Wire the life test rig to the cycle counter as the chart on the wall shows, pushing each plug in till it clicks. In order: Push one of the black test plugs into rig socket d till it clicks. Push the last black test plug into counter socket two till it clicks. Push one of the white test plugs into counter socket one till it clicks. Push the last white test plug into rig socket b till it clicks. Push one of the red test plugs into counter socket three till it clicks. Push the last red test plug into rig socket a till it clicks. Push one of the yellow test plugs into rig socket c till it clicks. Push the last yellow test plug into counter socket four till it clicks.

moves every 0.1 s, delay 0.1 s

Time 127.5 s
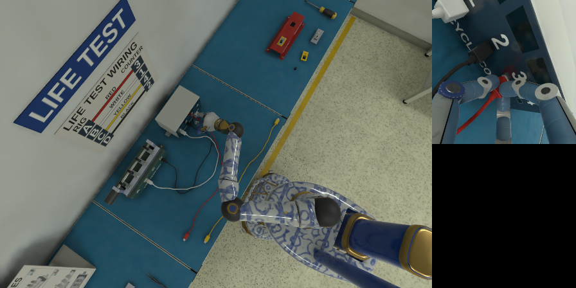C577 R477775349427552544520455587006t500485646i502501639m486507645e520739241

hold
R496501502
R494502504
R493502504
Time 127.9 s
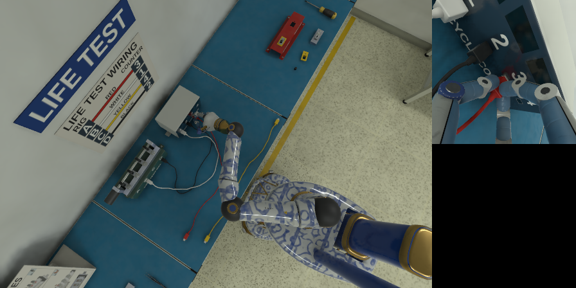C577 R476775350427552544520455587006t500485646i502501639m487507645e520739242

R493502505
R492502505
hold
Rt499515492i499498498m513485490
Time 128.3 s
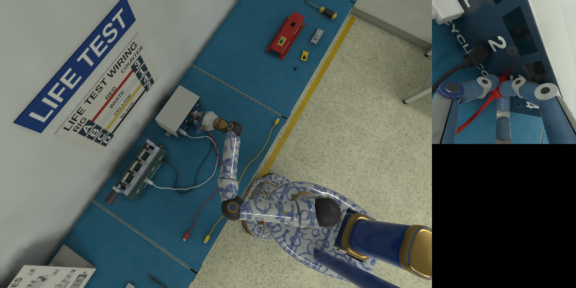C577 R475776350427552544520455587006t500484646i502501639m486506645e520739243

R495502503
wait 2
Rt499508497i499499500m507492496
R496502502t500500501i500500501m501500500
R497502502t500499500i501501500m499500500
R498502501t500499499i502501500m499500500
Rt500498499i502502500m498500500
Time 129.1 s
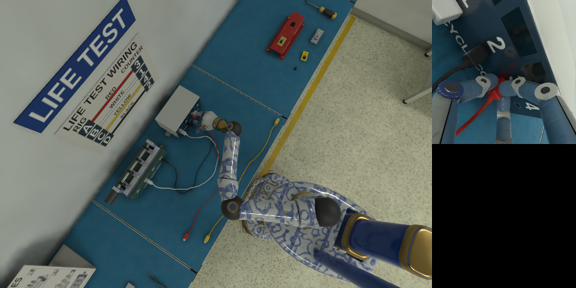C577 R475776351427552544520455587009t500483646i503500639m485508646e520739243

R501501499t500498500i503502501m498501500e501506500
R503500498t500492500i511507504m493504500e501506498
R504498497t500494501i514508506m493504501e500501497
R510491494i513508505m495503501
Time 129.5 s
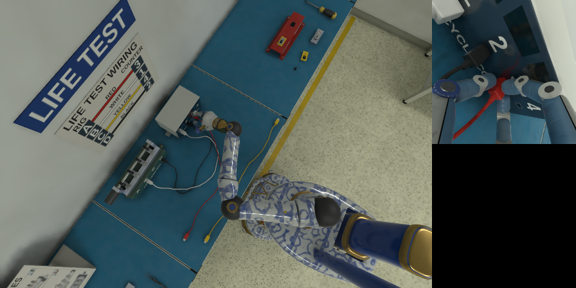C577 R475776350427552544520455587017t500479646i508503640m483509645e520741242

R515485487500499500500t500499501i509506504m498502501
R515483471500493500500t500499500
R512487454500486500500i503502501e500496480
R505492441499480500500e500488477
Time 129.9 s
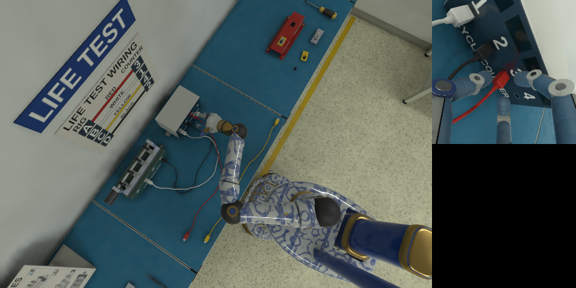C577 R480771344425552541517454587034t500475647i521512646m478512647e520738238

R499498435499477499500e500473477
R497500434499476499500
R496501432499475499500e504447484
R496501431499474499500e507437489
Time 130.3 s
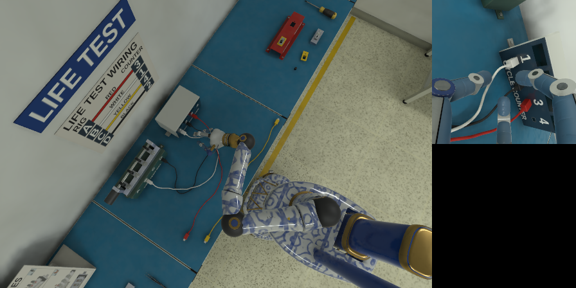C577 R482770318417552518491454588035t500474646i522513646m478513647e520731227

R495500430498474500500e510442490
R496501431498475499500e511458489
R495500431498474499500e512462488
R496500432499474499500e511474486
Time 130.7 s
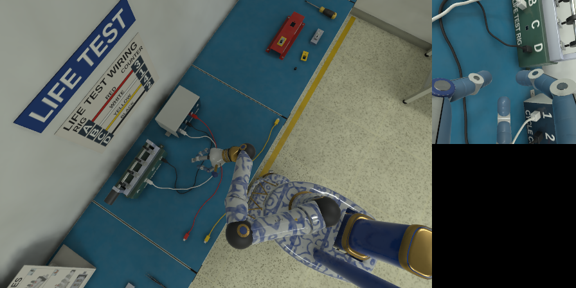C577 R481771289415552489461455581035t500474646i522513646m478513647e524708222

R496500432499475499500e512477485
R496500432499475499500e513479484
R496501431499475499500e512488481
R495501431499475499500e512490480
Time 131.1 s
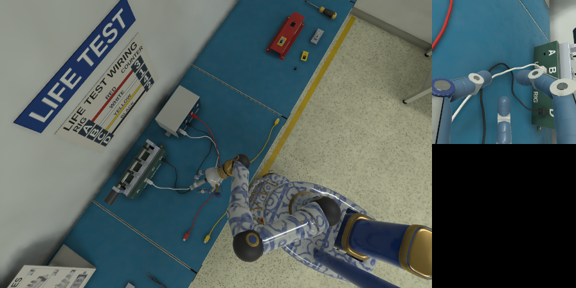C577 R480771261425553461436456563035t500474646i522513646m478513647e529698215

R495501432499475499500e512487485
R494504436499475499500e508495488
R493508444499477500500e503505487
R491513460499482500500e497513492
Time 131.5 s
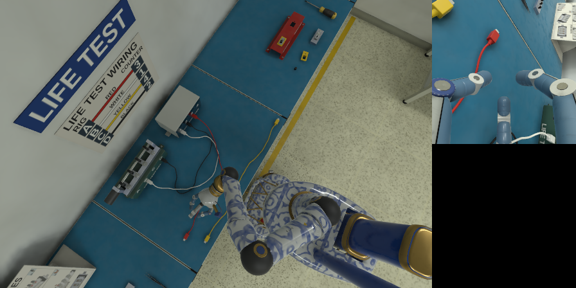C577 R479772232443553437418457538035t500474646i522513646m478513647e534694207

R492514477499488500500
R495510491499493500500
hold
R500500500500500500500
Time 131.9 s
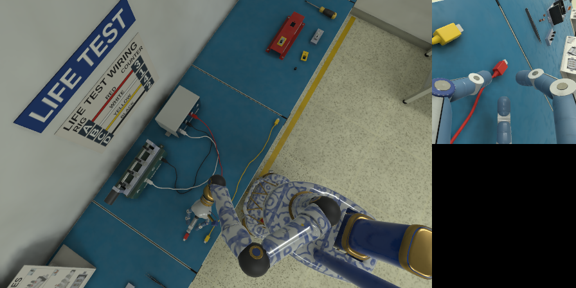C577 R476777220457553427412457521035t500474646i522513646m478513647e533699206

hold
R499500499
R497502496
R494505491
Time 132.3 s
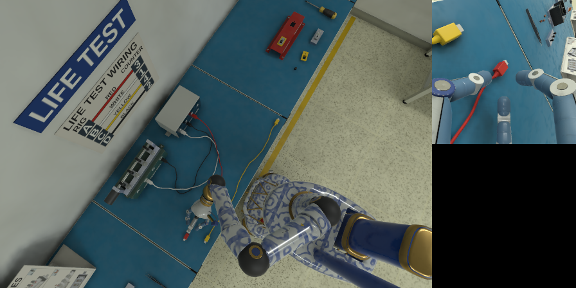C577 R476777220457553427412457521035t500474646i522513646m478513647e533699206

R491508485500499500500
R490509482
R490509484e501508492
R493509488500500500500
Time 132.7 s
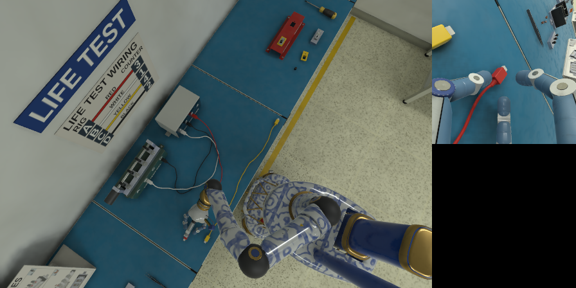C577 R473780214458553427412457520035t500474646i522513646m478513647e533701204

R495508492
R497506495
R499503497
hold
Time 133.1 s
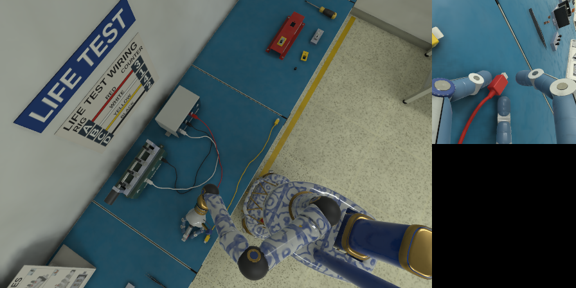C577 R470784210458553426412458520035t500474646i522513646m478513647e533703202

R499501499t500499501
hold
Rt500501501i498499500m502498500
Rt500506500i493496500m507495500
R500502500500499500500t500511500i490495500m510494500
R500502500t500511500i490495500m509494500
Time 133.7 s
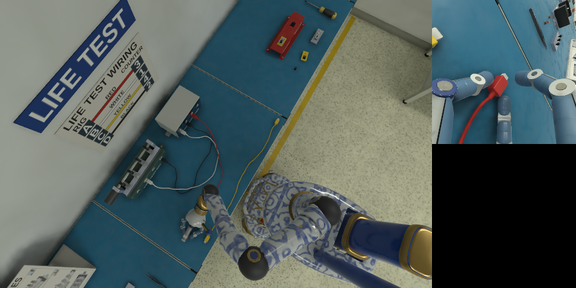C577 R470784210458553426412458520030t500477646i520511646m481512647e533703202

R500502500t500506498i493496497m508495496
Rt500510494i488493492m514491491
R500501500t500514491i484491488m519487486
Ri488493492m516486489
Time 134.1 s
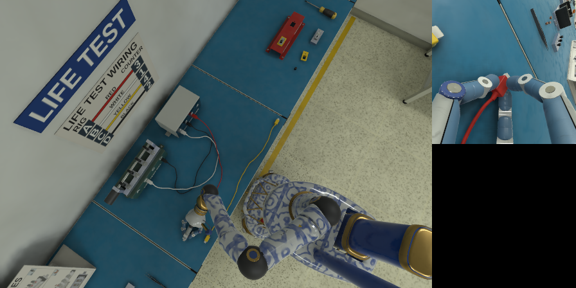C577 R470785210458553426412458519011t500485646i508505643m489510646e532704202

Rt500514493i491495495m515485489
Rt500509496i498498500m510487493
Ri498499500
R500499501m510487492
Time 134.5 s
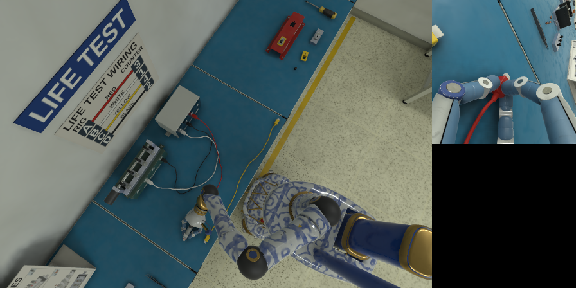C577 R470785210458553426412458520007t500486645i504503641m489510646e532704202

R500498500500501500500m510486492
R499490501500503500500
R497482503500506500500
R493478508500512501500e511482493
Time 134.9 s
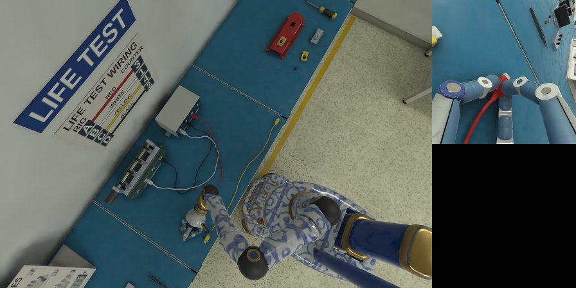C577 R470783210457553427412458521007t500485646i504502641m488509646e533703202

R487480513500518501500e513483490
R482486518501524501500t500511495i498499499m510485492e513485490
R479493521501527501500t500512494i496498497m512484490e513488489
R478496523501529501500t500514493i494497496m514483489e512492489
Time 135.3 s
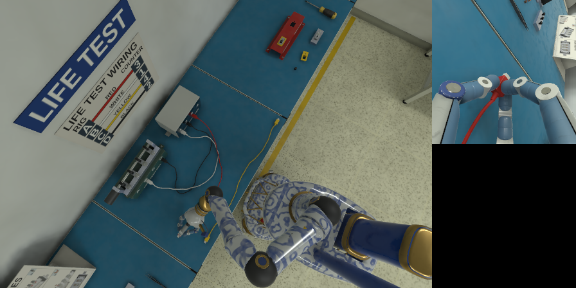C577 R464776216440552439420457541007t500485646i504502641m488509646e538696199

R478496523500529501500t500515492i493497496m515482488e512495487
R478496522500529501500i494498496
R477497522501530501500i495498497m516482487
R477497522501530501500m516482487
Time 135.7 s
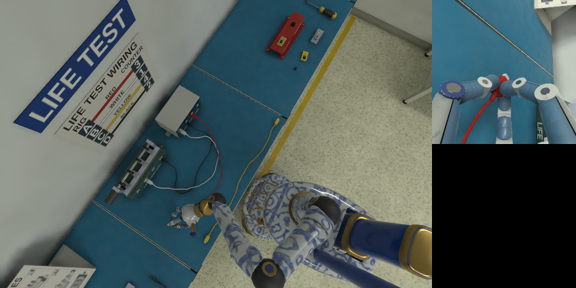C577 R454774226421551467443456569006t500485646i502502640m487508646e542693195

R477497522501530502500
R477496522501529502500
R476497522501529501500i497498498m515482487e505517483
R476498522501530501500e502525482
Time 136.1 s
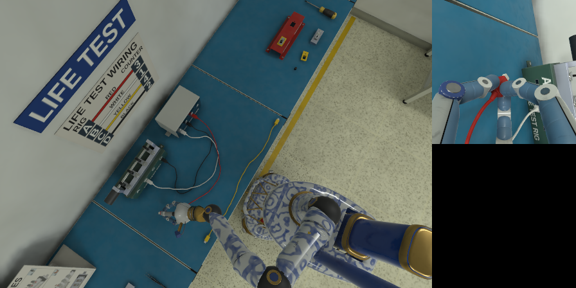C577 R444772236413550502476455586006t500485646i502502640m487508646e546694189

R475499522501529501500e497529487
R470507522500527501500e486533499
R465514523501523501500t499516492i498499499m515481487
R468512519501515501500
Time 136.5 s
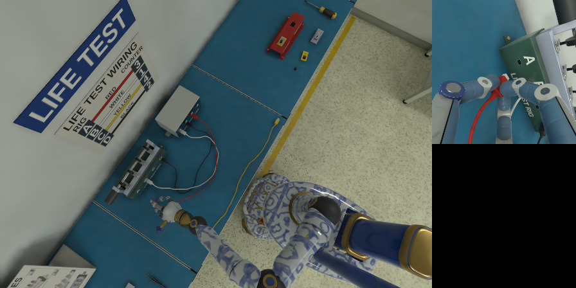C577 R433773246421550535511455589006t500485646i502502640m487508646e544704186

R477505514
R488500508500501501500
hold
Rt499515492i499500500
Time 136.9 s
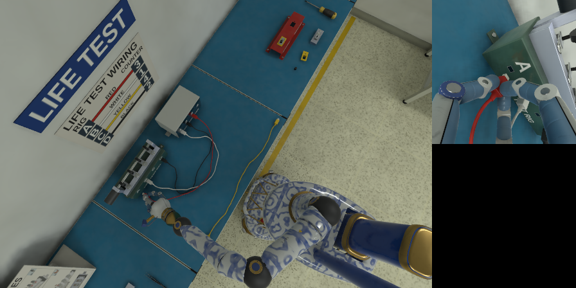C577 R423775252426549546523455586006t500485646i502502640m487507646e536710193

hold
hold
R497500502499500501500
R494499504
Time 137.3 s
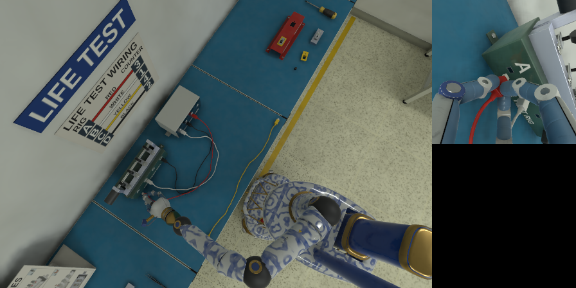C577 R423776252425548545523455586006t500485646i502502640m487507646e536710193

R493499504
R494499503t499516491i500500501
R496500503
R496500502t499516492
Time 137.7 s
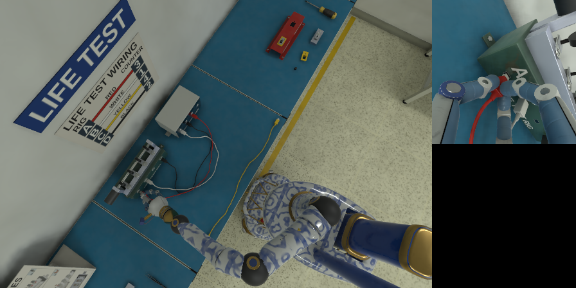C577 R420775254425548545524456587006t500485646i503502641m487507646e534710196

R496500502
R497500503t499515492i500499499
R497500503t499515492
Rt499516492
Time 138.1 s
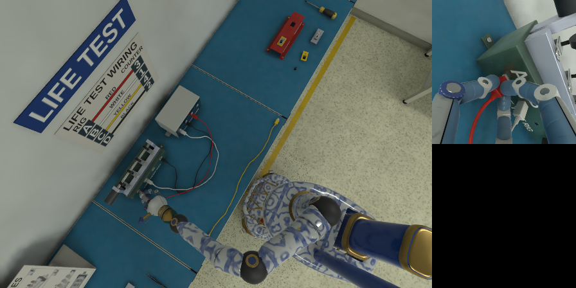C577 R419775254425548545524456587006t500485646i503502641m487507646e533710197

Rt499516492
Rt499516491
Rt499516491i501500500
R496500503t499516491
R494500504t499515492i501500501
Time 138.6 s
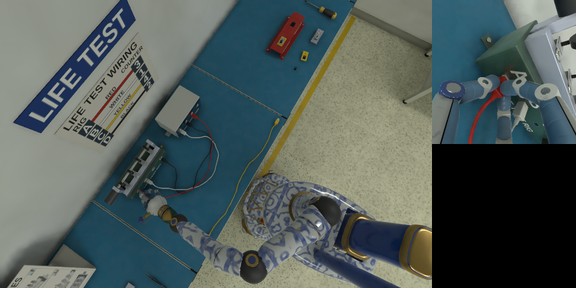C577 R419775254425548545523456587006t500485646i503502641m487507646e533710198

R494500505t499515492i492496495m516484488
R494500505
R493501505t499515492i498499498m515482488
Rt499515492i499499499
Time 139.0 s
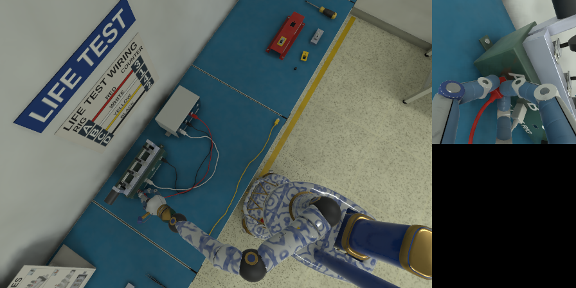C577 R418775255425548545523456587006t500485645i502501640m487507646e532710199

Rt499515492
R496500503t500515493i493496496m520489488
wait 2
Rt500507497i497498498m510494495
R497500502t500500499i500500499m500499500
Rt500499500i501501500m499500500
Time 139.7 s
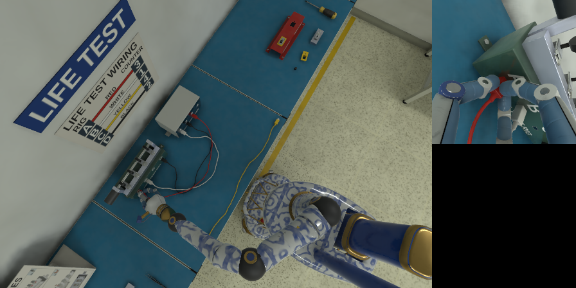C577 R418775255425548545523456587006t500485646i502501640m487508646e532710200

R499501501t500499500i502501501m499500500
Rt500498500i503502501m498500500
R502500500t500498500i503502501m498501500
R502500499t500491500i513507503m492504500
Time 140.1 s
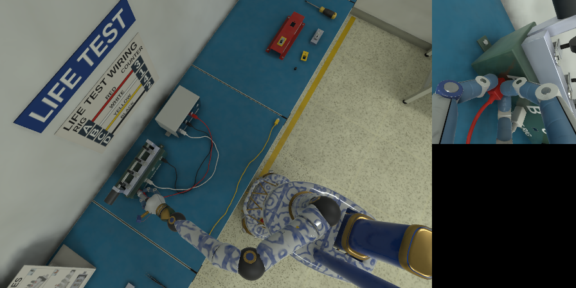C577 R417776256425548545524456587010t500482646i504502640m485509646e532711200

R504498498t500490500i514508504
R509492494t500494500i513508504
R518485490500499500500t500499500i508505503
R530484485500493500500i505503502e525491467
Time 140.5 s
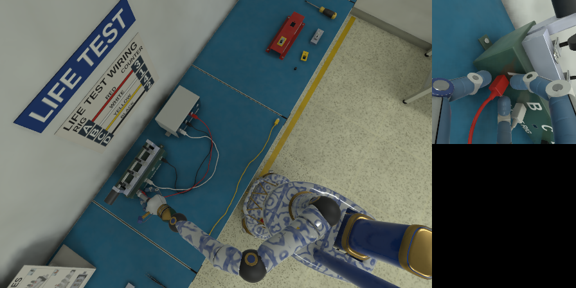C577 R419774255425548545524456587032t500473646i517510644m478513646e533709198

R541488483500485499500e532504456
R549495482500479498500t500501501i502501501e532517456
R550497483500475499500e526519466
R549499484500474500500
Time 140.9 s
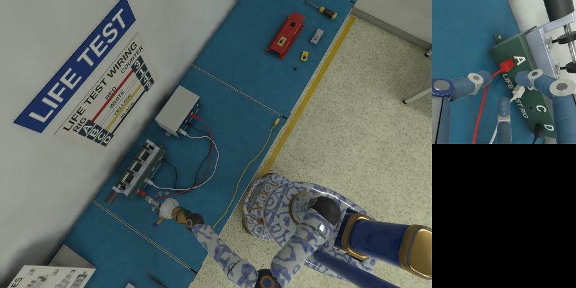C577 R435770248418549530506456590035t500474646i521513646m478513646e545710182

R550500484500473500500
R550501483500472499500e502497499
R550501483500472499500e495493507
R549502483500472499500e490496511
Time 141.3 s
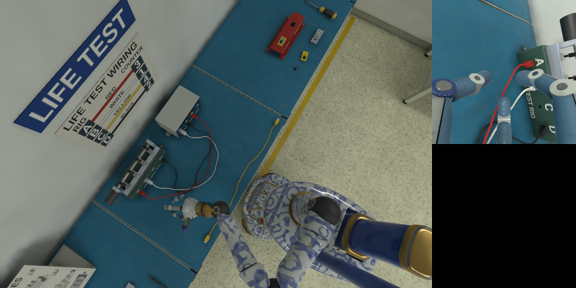C577 R456770240413550498473456585035t500474647i522513646m477513646e551714176

R549502483500472499500e487501512
R550502483499471498500e482497518
R550502483499471498500e480482526
R548502482499471498500e480472533
